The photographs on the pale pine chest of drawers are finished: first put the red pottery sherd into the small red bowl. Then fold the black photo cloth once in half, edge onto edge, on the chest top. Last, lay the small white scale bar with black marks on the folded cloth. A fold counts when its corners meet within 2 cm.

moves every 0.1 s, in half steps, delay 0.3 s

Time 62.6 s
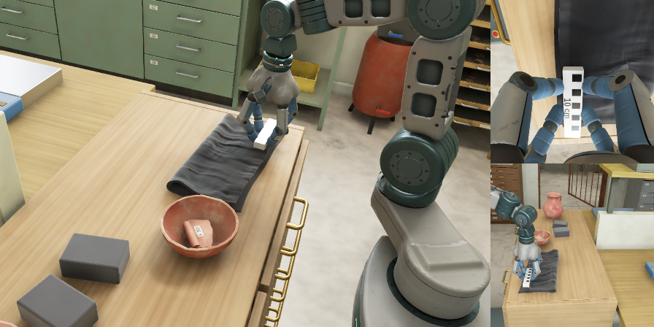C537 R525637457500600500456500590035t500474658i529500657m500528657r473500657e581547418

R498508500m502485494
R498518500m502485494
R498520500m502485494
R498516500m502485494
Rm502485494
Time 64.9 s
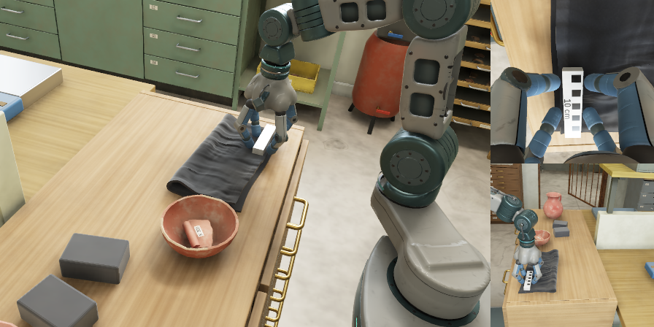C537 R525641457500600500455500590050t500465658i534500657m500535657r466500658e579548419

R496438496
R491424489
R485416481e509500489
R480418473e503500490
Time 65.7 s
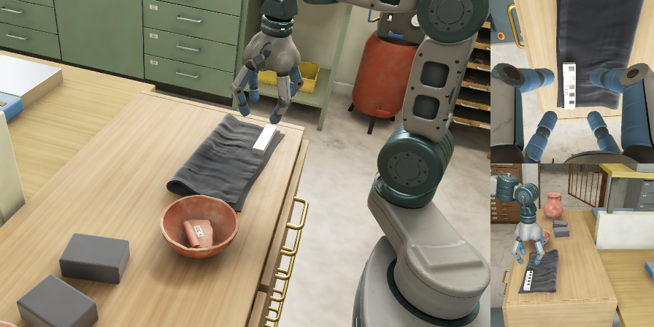C537 R521616452500600500455500589070t500456658i544500657m500544657r456500658e583547415

R491474485
R494488494
R498496498
hold
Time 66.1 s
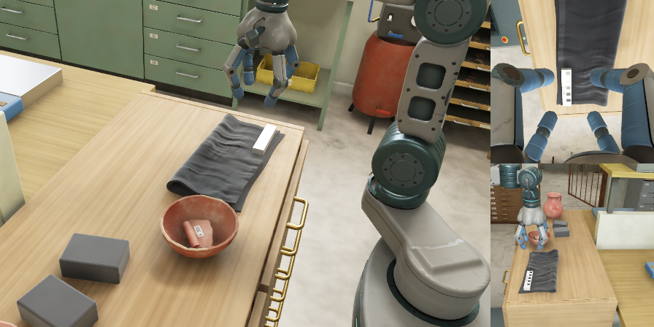C537 R517604446500600500455500590070t500456658i544500657m500544657r456500658e580547413

hold
hold
hold
hold
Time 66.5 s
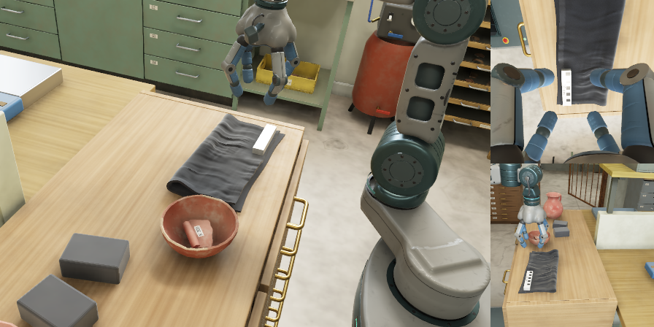C537 R516604446500600500455500590070t500456658i544500657m500544657r456500658e580547413

hold
hold
hold
hold
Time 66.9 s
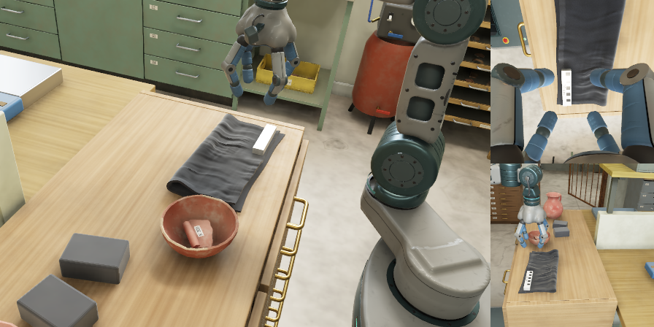C537 R516604446500600500455500590070t500456658i544500657m500544657r456500658e580547413

hold
hold
hold
hold
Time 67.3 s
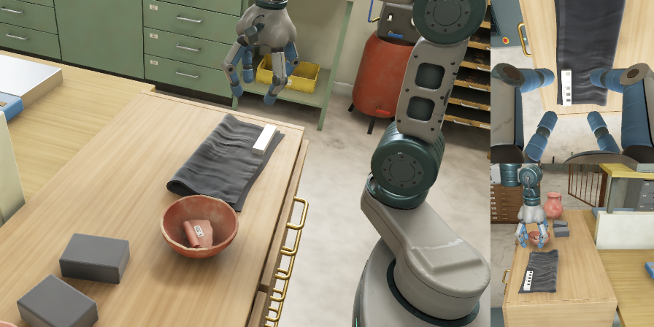C537 R516604446500600500455500590070t500456658i544500657m500544657r456500658e580547413

done
